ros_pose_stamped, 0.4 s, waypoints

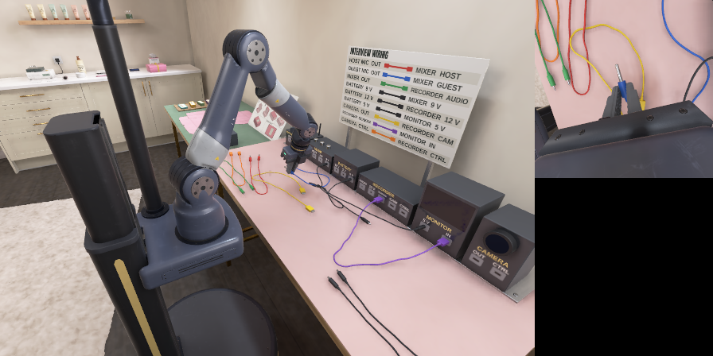R 469 148 904, -2 34 -94, 100 6 0, 13. Base. Camera -42 -670 1429, 38 77 -51, 89 -45 -1
pose: {position: {x: 0.4689, y: 0.1476, z: 0.9040}, orientation: {x: -0.675, y: -0.717, z: -0.118, w: 0.127}}
gripper: {position: 0.0125}
base: {forward: 0.0000, left: 0.0000, turn_left: 0.000}

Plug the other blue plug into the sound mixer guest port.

pose: {position: {x: 0.5005, y: 0.1953, z: 0.9314}, orientation: {x: -0.837, y: -0.535, z: -0.098, w: 0.065}}
gripper: {position: 0.0000}
